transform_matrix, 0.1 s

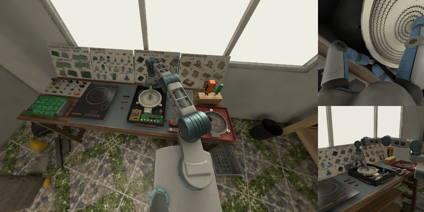R 694 265 41, -8 1 -100, 7 100 1, 15, tips 0 -17 127, 123 0 139, 0 17 127, -122 0 139. Base. Head 3 55. Camera 12 167 761, 57 3 -82, 5 -100 0
matrix: -0.994 0.073 -0.081 0.694 0.073 0.997 0.011 0.265 0.082 0.005 -0.997 0.041; gripper: 0.015; thumb: 0.000 -0.017 0.127; index: 0.123 0.000 0.139; middle: 0.000 0.017 0.127; ring: -0.122 0.000 0.139
base: 0.000 0.000 0.000
head: 0.054 0.961

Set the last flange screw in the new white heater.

matrix: -0.994 0.073 -0.081 0.694 0.072 0.997 0.011 0.265 0.082 0.005 -0.997 0.041; gripper: 0.019; thumb: 0.000 -0.018 0.127; index: 0.124 0.000 0.137; middle: 0.000 0.019 0.127; ring: -0.124 0.000 0.138
head: 0.053 0.959
